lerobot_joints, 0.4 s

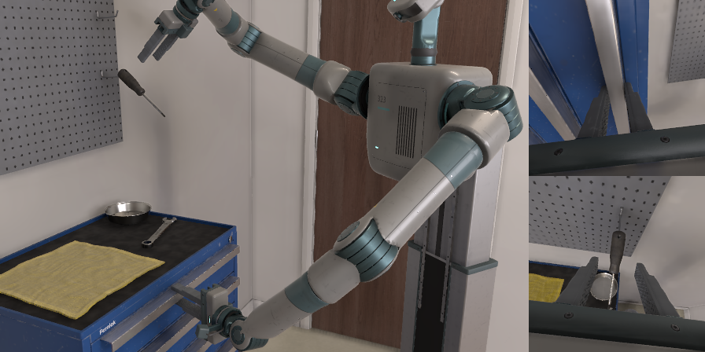R joints 130 60 -98 103 -115 113 80, 601 -548 653, 40 -61 -69, -81 -58 4, 60. L joints 59 8 -118 51 -122 -46 -73, 677 -158 79, 31 -95 0, 0 0 100, 24. Torso joints 872. Camera 1065 1019 727, -46 -85 -27, -88 47 0
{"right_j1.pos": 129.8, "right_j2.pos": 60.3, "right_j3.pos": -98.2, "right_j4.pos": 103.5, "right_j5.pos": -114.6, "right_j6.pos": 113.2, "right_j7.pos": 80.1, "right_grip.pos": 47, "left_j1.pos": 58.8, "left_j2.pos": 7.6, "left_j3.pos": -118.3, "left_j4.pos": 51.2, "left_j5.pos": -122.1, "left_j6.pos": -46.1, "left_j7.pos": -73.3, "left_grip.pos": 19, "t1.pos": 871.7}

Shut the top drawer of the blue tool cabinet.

{"right_j1.pos": 129.8, "right_j2.pos": 60.2, "right_j3.pos": -98.2, "right_j4.pos": 103.5, "right_j5.pos": -114.6, "right_j6.pos": 113.2, "right_j7.pos": 80.2, "right_grip.pos": 47, "left_j1.pos": 58.8, "left_j2.pos": 7.5, "left_j3.pos": -118.4, "left_j4.pos": 51.1, "left_j5.pos": -122.1, "left_j6.pos": -46.1, "left_j7.pos": -73.2, "left_grip.pos": 47, "t1.pos": 871.7}
